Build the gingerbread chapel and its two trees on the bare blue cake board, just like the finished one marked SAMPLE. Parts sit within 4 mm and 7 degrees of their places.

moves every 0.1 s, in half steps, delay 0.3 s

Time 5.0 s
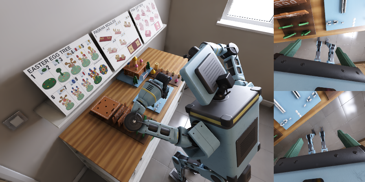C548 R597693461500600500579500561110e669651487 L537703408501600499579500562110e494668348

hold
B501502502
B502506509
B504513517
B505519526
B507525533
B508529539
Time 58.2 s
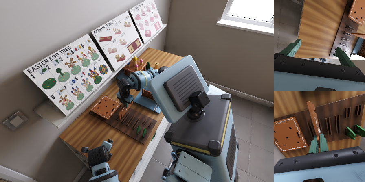C548 R479717412500600500586500449007e547671445 L456710325494592540544466583110e490684237

R558494590
R560496592
R560498592e575502554
R559498593e573502547
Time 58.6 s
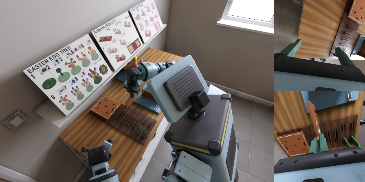C548 R491712431500600500586500449007e560669460 L456710325494592540544466583110e490684237

R559496593e570508542
R560496592e571508537
R560498592e571504532
R558502591
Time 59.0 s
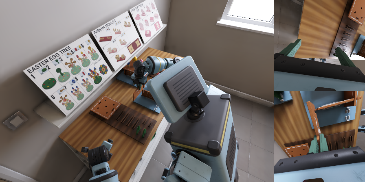C548 R504712451500600500586500449007e575670472 L456710325494592540544466584110e490684237

R555504585
R543510569
R528514547500498500500
R514512523
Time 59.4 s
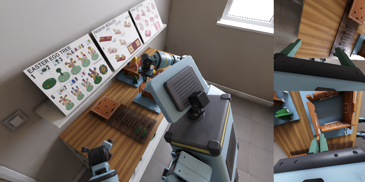C548 R516711471500600500586500449007e591671479 L456710325494592540544467584110e490684237

R505504507
hold
hold
R499512499501502499500
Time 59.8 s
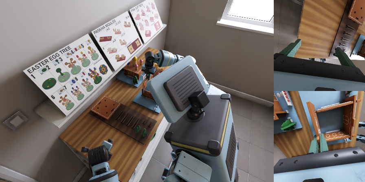C548 R522714480500600499586500450007e598674482 L456710325494592540544467584110e490684237

R498524496
R498534496
R500538500
R500538500
R500534500
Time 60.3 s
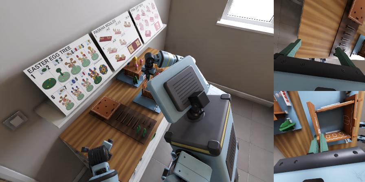C548 R522716479501600500586499449007e598675482 L456710325494592540544467584110e490684237

R500528500
R500522500
R500520500
R500522500
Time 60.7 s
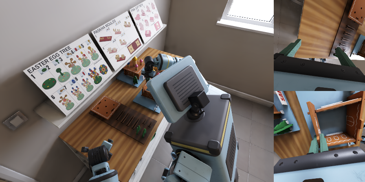C548 R522724479501600500586499449007e598678482 L456710325494592540544467584110e490684237

R500526500
R500528500
R500530500
R500528500e497504500
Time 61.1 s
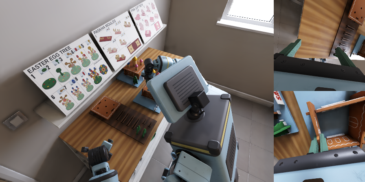C548 R522729479501600500586499449007e599681483 L456710325494592540544467584110e490684237

R500522500
R500514500
R500510500
hold
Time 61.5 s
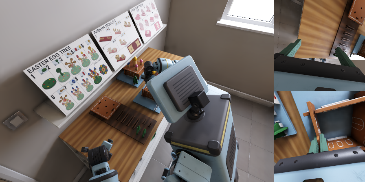C548 R522736479501600500586499449007e599683483 L456710325494592540544467584110e490684237

hold
hold
R500500500
hold
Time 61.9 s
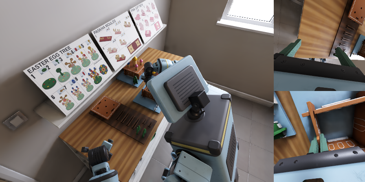C548 R522737479501600500586499449007e599683483 L456710325494592540544467584110e490684237

hold
hold
R500500500500500500519
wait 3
R499490499
R498466496
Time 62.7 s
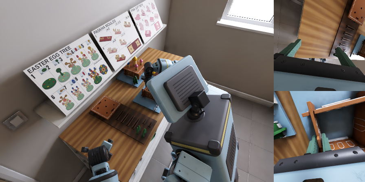C548 R522737479501600500586499449024e599683483 L456710325494592540544467584110e490684237

R498438487
R494414471
R490414448
R483432423
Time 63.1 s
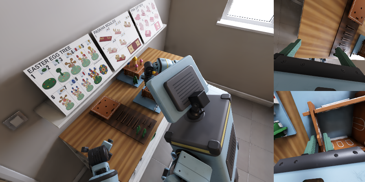C548 R522734479501600500586499449026e599682483 L456710325494592540544467584110e490684237

R480460403e462472485
R479486395e458480484
R479504392e454490483
R477514391500500500500e447496479
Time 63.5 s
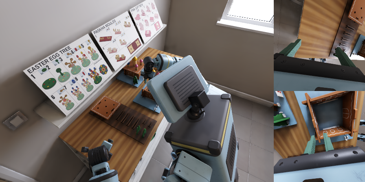C548 R519718468501600500586499449026e595675481 L456710325494592540544467584110e490684237

R477516391e442496475
R477520391e440496470
R476516392
R476518392
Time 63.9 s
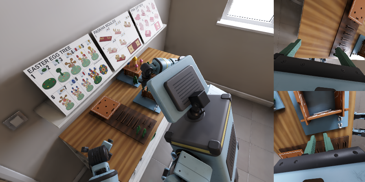C548 R515717445501600500586500449026e585672477 L456710325494592540544467584110e490684237

R477516391
R477518391
R478518394
R476518392
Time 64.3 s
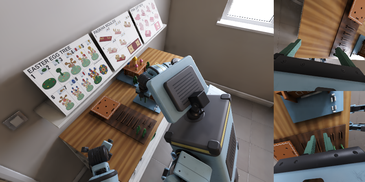C548 R510721421501600501586500449026e570671469 L456710325494592540544467584110e490684237

R477518391e437500430
R478522394e444498428
R481524407499500501500
R485526433
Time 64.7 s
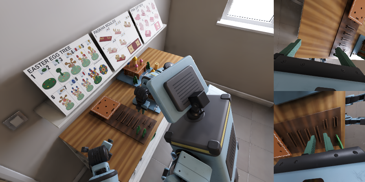C548 R505725397501600500586500449026e556672456 L456710325494592540544467584110e490684237

R491520459
hold
R500502497
hold
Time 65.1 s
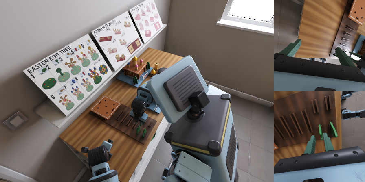C548 R501729378500600500586500449026e545673442 L456710325494592540544467584110e490684237

hold
R500522500
R501542501499498501500
R501548501
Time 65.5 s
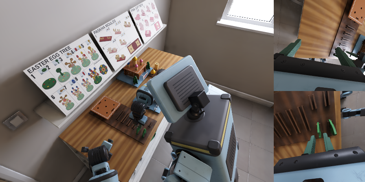C548 R501731375500600500586500449026e544674441 L456710325494592540544467584110e490684237

R499538501
R500522500
hold
hold
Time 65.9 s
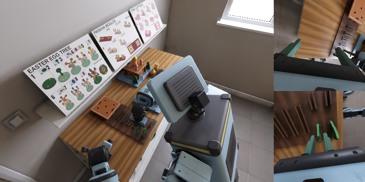C548 R501739376499600499586500450026e544679442 L456710325494592540544467584110e490684237

hold
R500500500500500500480
hold
hold
hold
